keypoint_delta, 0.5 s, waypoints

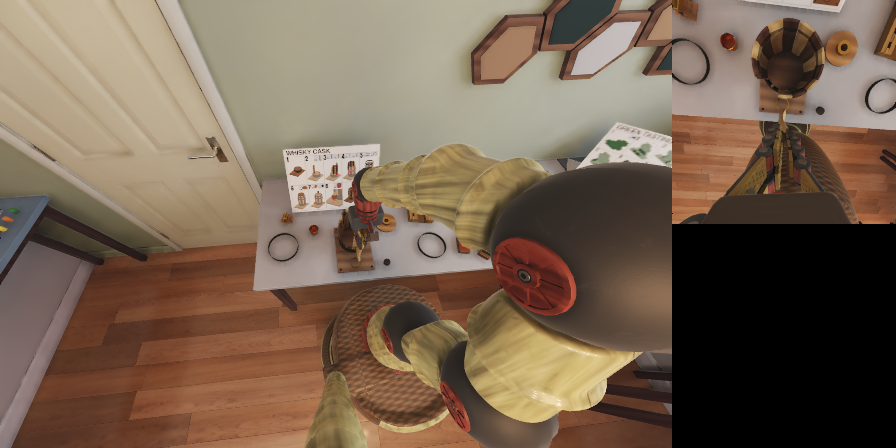R 90 691 328, 3 100 -6, 98 -2 22, 6. Base. Camera 945, 0 87 50, 100 0 0

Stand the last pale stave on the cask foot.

R430506543513499494493500510 B500500500
